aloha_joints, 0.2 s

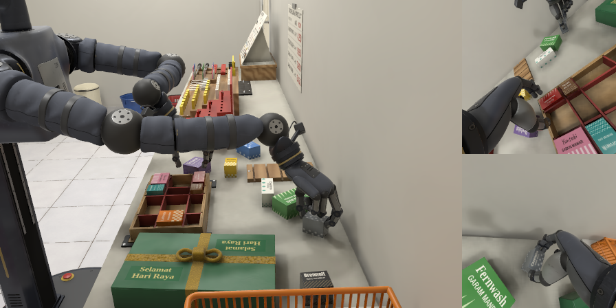R joints 72 15 -60 32 31 -63 53, 781 -290 40, 0 0 -100, 84 -54 0, 45, tips 15 16 124, 24 76 125, 6 76 125, -10 40 65, -22 39 59. L joints 78 11 -91 107 41 -94 94, 478 -58 82, -1 1 -100, -100 1 1, 55, tips 15 -11 125, 24 -82 126, 6 -81 126, -10 -41 63, -22 -40 57. Torso joints 612. Base. Camera 629 -1097 535, -4 92 -38, 100 2 -4
[1.354, 0.184, -1.593, 1.865, 0.712, -1.647, 1.646, 0.57, 0.015, -0.011, 0.125, 0.024, -0.082, 0.126, 0.006, -0.081, 0.126, -0.010, -0.041, 0.063, -0.022, -0.040, 0.057, 1.252, 0.267, -1.050, 0.552, 0.545, -1.096, 0.926, 0.47, 0.015, 0.016, 0.124, 0.024, 0.076, 0.125, 0.006, 0.076, 0.125, -0.010, 0.040, 0.065, -0.022, 0.039, 0.059, 0.612, 0.000, 0.000, 0.000]

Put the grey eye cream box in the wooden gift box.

[1.363, 0.292, -1.575, 1.834, 0.722, -1.542, 1.526, 0.57, 0.015, -0.012, 0.125, 0.024, -0.082, 0.126, 0.006, -0.081, 0.126, -0.010, -0.040, 0.065, -0.022, -0.040, 0.058, 1.263, 0.295, -1.042, 0.622, 0.543, -1.156, 0.939, 0.30, 0.020, 0.062, 0.107, 0.022, 0.054, 0.119, 0.005, 0.055, 0.118, -0.010, 0.040, 0.063, -0.021, 0.040, 0.056, 0.612, 0.000, 0.000, 0.000]
